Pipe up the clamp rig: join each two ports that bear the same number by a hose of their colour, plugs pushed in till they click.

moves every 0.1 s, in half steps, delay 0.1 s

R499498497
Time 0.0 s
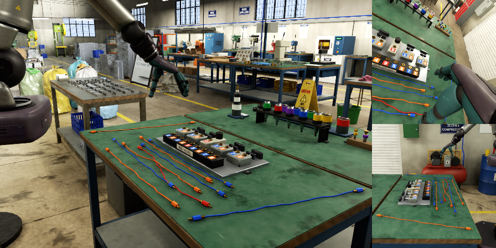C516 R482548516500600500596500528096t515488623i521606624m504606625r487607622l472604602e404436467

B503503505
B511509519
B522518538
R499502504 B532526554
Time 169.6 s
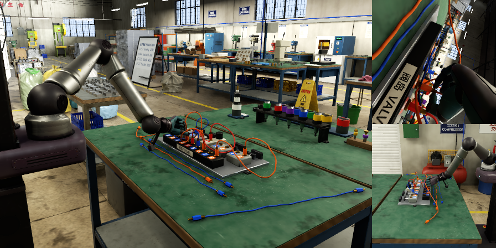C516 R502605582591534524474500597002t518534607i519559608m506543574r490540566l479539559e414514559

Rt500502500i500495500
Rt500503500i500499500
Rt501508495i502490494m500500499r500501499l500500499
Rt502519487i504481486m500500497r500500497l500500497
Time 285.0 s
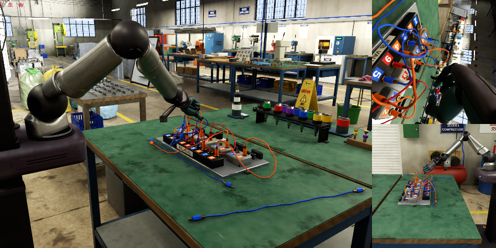C516 R509584569574562526467501594009t517530606i518564607m506543574r490540566l478540560e461500461

R362512556495486509500e493470558
R362514556496486508500e495474563
R365520559496484508500e499482571
R369528561495484509500e505492579
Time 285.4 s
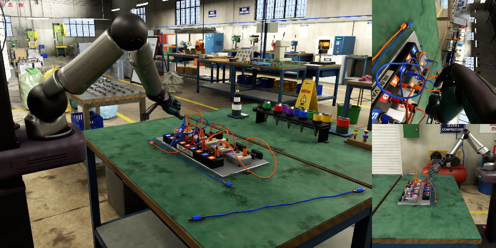C516 R488586578569566530460501592009t517530606i518564607m506543574r490540566l478540560e460495470

R378544566495486509500e517512590
R388560571495486509500
R401576575495486509500
R416590577496486508500
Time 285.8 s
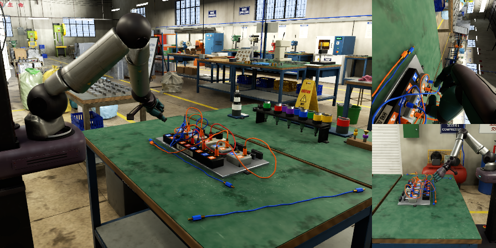C516 R469593589563570533453501588009t517530606i518564607m506543574r490540566l478540560e463498484

R434600580496488508500
R452610580496488508500e540606602
R478604577e533606587
R508590566498494504500e526596564
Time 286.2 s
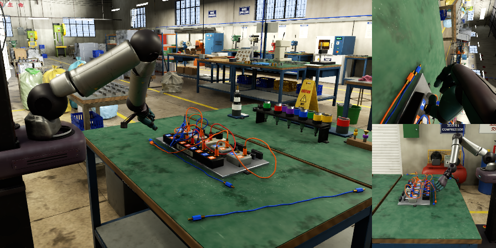C516 R459609602558573535447501585009t517530606i518564607m506543574r490540566l478540560e469513500

R522564546
R523536525
hold
hold
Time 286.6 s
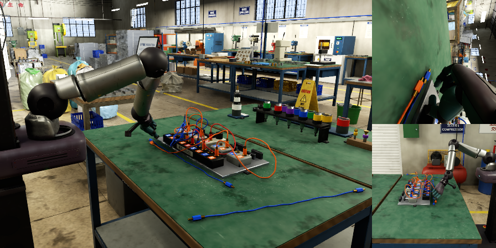C516 R461619609556574536446501584009t517530606i518564607m506543574r490540566l478540560e471520505

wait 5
R499498496
hold
hold
R500498497
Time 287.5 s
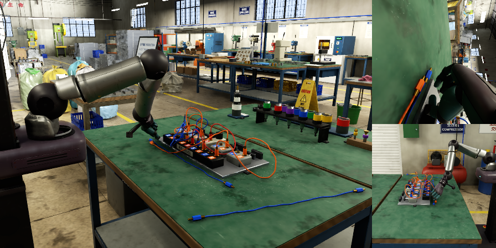C516 R462620609556574536446501584009t517530606i518564607m506543574r490540566l478540560e471521505

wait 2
R500508497
R500518497
R500528497500498500500
R497530497
R493530495
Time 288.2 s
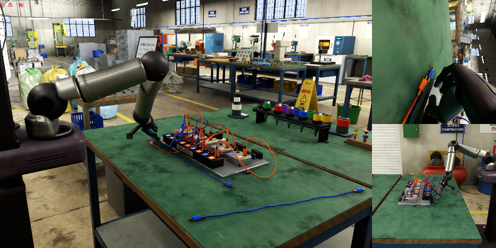C516 R462623609556574536445501584009t517530606i518564607m506543574r490540566l478540560e472525505

R490528490
R480520485
R470516476i500501501
R459516472e506522492
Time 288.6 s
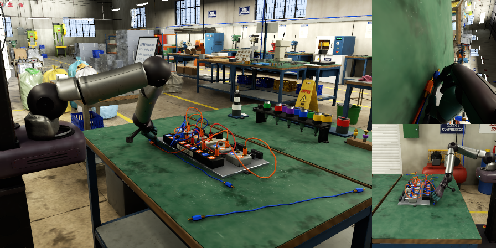C516 R461625608556574537445500584008t517530606i518563607m506543574r490540566l478540560e473528504

R459514472e505516493
R472504482e503508495
Re500502500
R491500492
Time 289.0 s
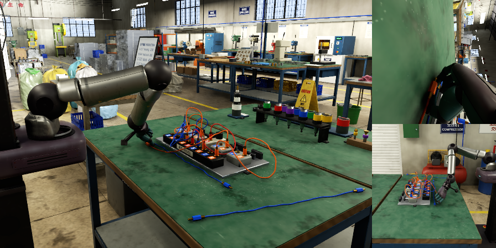C516 R455627605556574536445500584009t517530606i518564608m506543574r490540566l478540560e474530503

hold
hold
hold
R499470498
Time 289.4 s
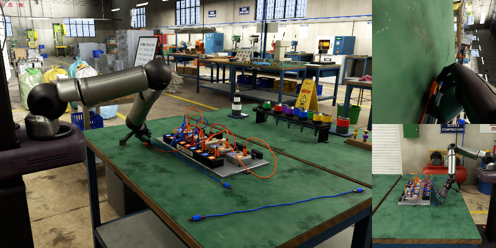C516 R455627604556574536445500584009t517530606i518564608m506543574r490540566l478540560e474530503

R497440497500502500500t501500500
R491406492500506503500
R480394482496512508500
R482410481491522515500e448380506
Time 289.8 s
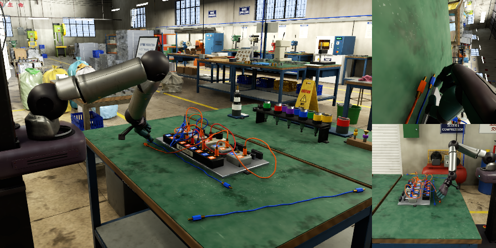C516 R454616604556575535447500585009t518530606i518564608m506543574r490540566l478540560e470517503

R487434485489532522500e444398517
R497460490487538526500e448420525
R502474493489542527500e452436526
R505480493490544529500
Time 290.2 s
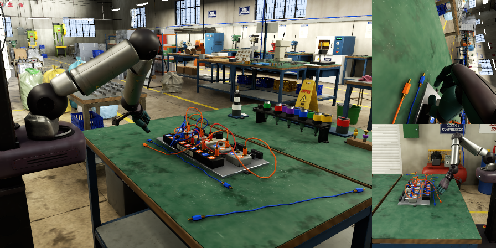C516 R452608601551584520463500593009t518530606i518564608m506543574r490540566l478540560e462503505

R506482492490544529500
R505484491493544529500
R505484491494542531500
R505486491497542531500e477472506
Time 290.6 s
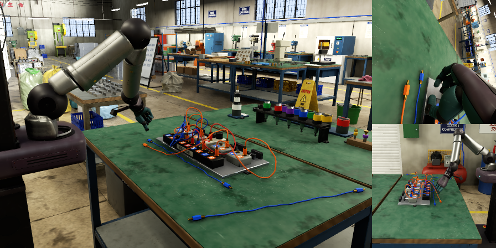C516 R453607600540592506486500599009t518530606i518564608m506543574r490540566l478540560e456496509

R506484492500542531500e481478502
R505486493500542531500e487484497
R506486492501542530500
R506486492503542532500
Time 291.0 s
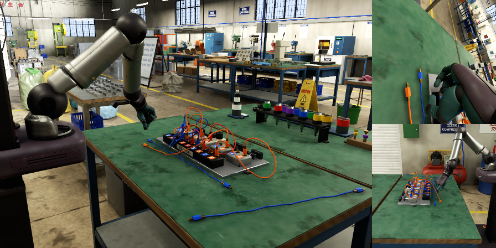C516 R453605599524597498508500600009t518530606i518564608m506543574r490540566l478540560e454493508

R505484491505544532500
R505484491507544531500
R505486491508542529500
R505490491510542528500
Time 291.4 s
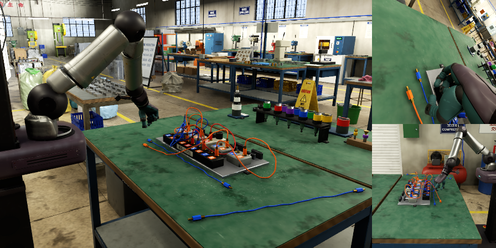C516 R454603598507600497531500595009t518530606i518564608m506543574r490540566l478540560e453492506

R505496491513542528500e521514475
R504504489514542527500e528522474
R507512489516542529500
R505520491517542527500
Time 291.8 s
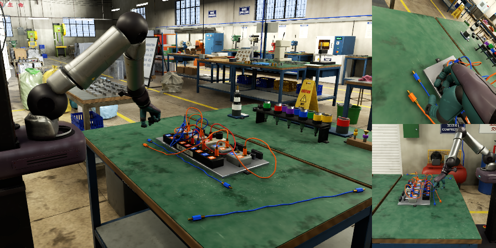C516 R454603597494600503549500587009t518530606i518564608m506543574r490540566l478540560e456493503

R505526491519544526500
R504532489519544523500
R504536489521542522500e560582466
R504542489522542521500
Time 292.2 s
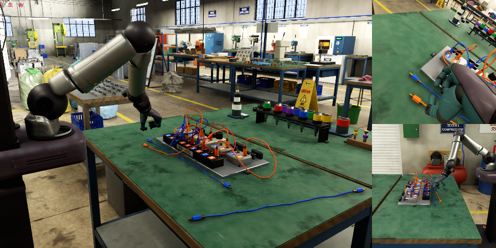C516 R454608596482597517570501572009t518530606i518564608m506543574r490540566l478540560e464503498

R504550492524542519500
R502562493521534516500
R499568496516524510500
R500554497509514505500
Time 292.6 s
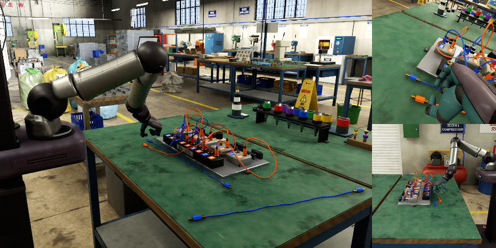C516 R455616595478592531582500557009t518530606i518564608m506543574r490540566l478540560e473519494

hold
hold
hold
hold
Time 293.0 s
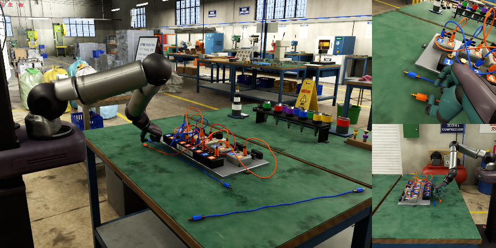C516 R455620596478591534584500555009t518530606i518564608m506543574r490540566l478540560e475525494

hold
R493510498500492500500
R489522499500484500500e506524495
R487534500500480500500e509532495
R487536500500480500500e509536495
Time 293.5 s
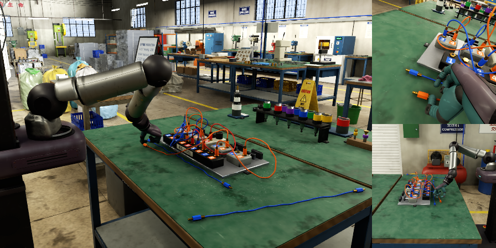C516 R454623596476592532580500560009t518530606i518564608m506543574r490540566l478540560e475527494

R490536500501486502500e507532499
R492532499
R496522498502496499500
hold
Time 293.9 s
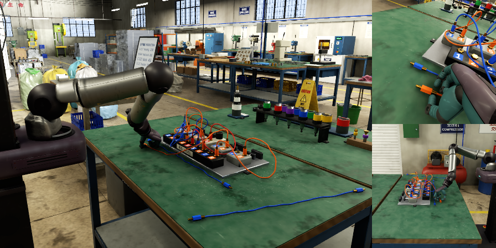C516 R452628596474591531577500564009t518530606i518564608m506543574r490540566l478540560e476532494

hold
R499504498500500500500t499500500
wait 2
Rt499505501i500495501
R499502498
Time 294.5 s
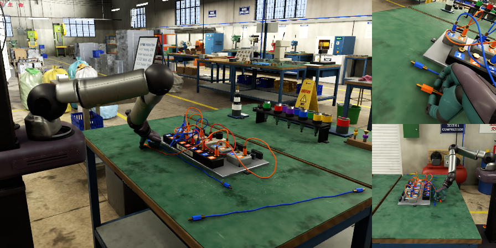C516 R452628596474591531576500565008t518531606i518564608m506543574r490540566l478540560e476532494

hold
Ri500495500
Ri500495500
Rt500501500i501495500
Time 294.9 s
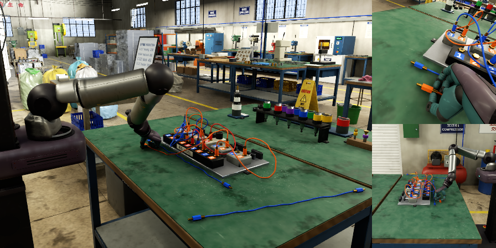C516 R452628596474591531576500565000t518535606i518557608m506543574r490540566l478540560e476532494

R499502498t499499500i500499500
Rt499500499i500498499r500500499l501500499
Rt499502498i500497498m500500497r500500497l501500497
hold
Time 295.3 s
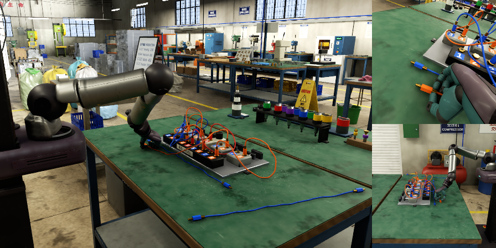C516 R452628596474591531576500565000t518534606i519556607m506543573r490540565l479540558e476532494

Rt500504499m500500497r500500497
Ri501497499m500500497r500500497l500500498
hold
Rm500500497r500500497l500500498
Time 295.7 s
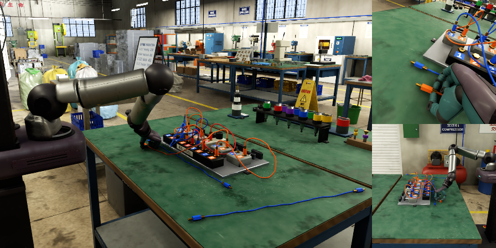C516 R452628596474591531576500565000t518535606i519556607m506543569r490540561l479540556e476532494

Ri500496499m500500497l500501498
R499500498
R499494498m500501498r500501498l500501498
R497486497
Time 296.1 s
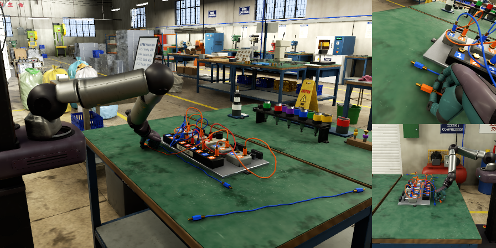C516 R452628596474591531576500565000t518535606i519555608m507544566r490540559l478541553e476532494

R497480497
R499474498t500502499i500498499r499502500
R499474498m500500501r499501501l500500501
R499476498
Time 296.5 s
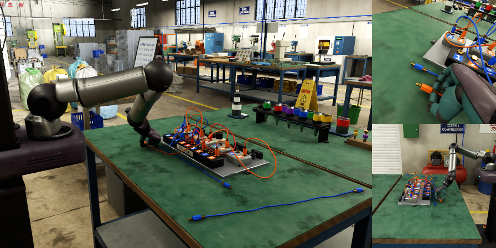C516 R452625596474591531576500565000t518535606i519555608m507544565r490542558l478541553e476529494

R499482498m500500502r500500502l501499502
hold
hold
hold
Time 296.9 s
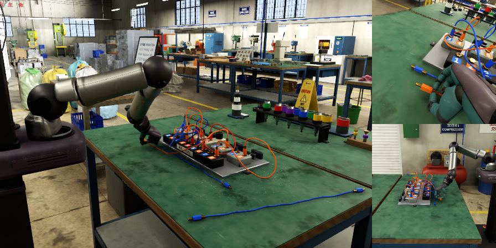C516 R452623596474591531576500565000t518535606i519555608m507544567r490542560l479540554e475526493

hold
R502490499493494495500t501505498i501496498m500500501
R504482499488488489500t501509495i501492495m500499500
R508472501479480481500t501512494i502490494m500500498r500500498l500501498e461410547
R510466502474476475500m500500497r500501497
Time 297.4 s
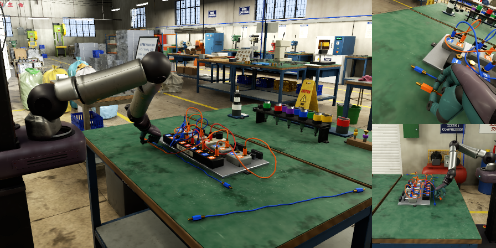C516 R453622596476594525573500568000t518536606i519554607m507544567r490542560l479540554e472520497

R511462504473474470500t501512494i502490495
R512460505473472467500i502489494m500501498r500501498l500501498
R511458504473472467500m500501498r500501498
R511458504475472466500
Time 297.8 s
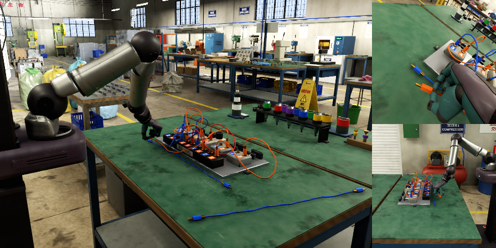C516 R455617596490599509562500578000t518536606i520554607m507545564r490543557l478542551e463504507

R511456504476472465500
R511458504478472464500
R513458503478472464500
R513460503480472462500
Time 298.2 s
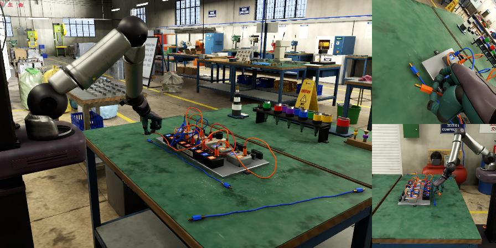C516 R458610596508600496550500587000t518536606i520554607m507545563r490543556l478542551e452494513

R511460501481472461500e457468520
R510460502483472460500e464472516
R510460502483472460500
R511460501486472460500
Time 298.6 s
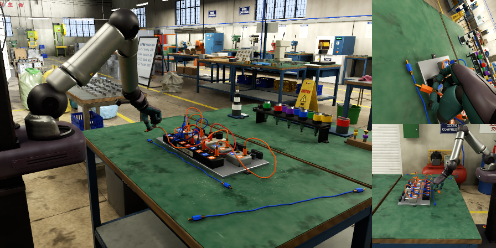C516 R461604597530595489536500593000t518536606i520554607m507545563r490543556l478542551e446489516

R511464501487470459500
R514466501489470458500
R515470503491470458500
R518472503491472458500
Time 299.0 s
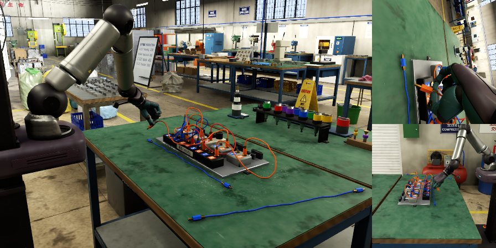C516 R463599597551585489521500598000t518536606i520554607m507545563r490543556l478542551e441486518

R521476504494472458500
R524478504496472457500
R525482503499472457500
R527482504499472457500
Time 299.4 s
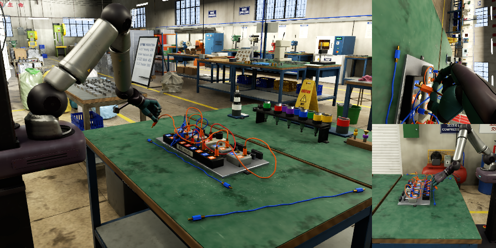C516 R468595598570571496506500600000t518536606i520554607m507545563r490543556l478542551e440485519

R525484505501470458500e517518502
R525484505501470458500e521520501
R527484504504470458500
R529488504506472457500
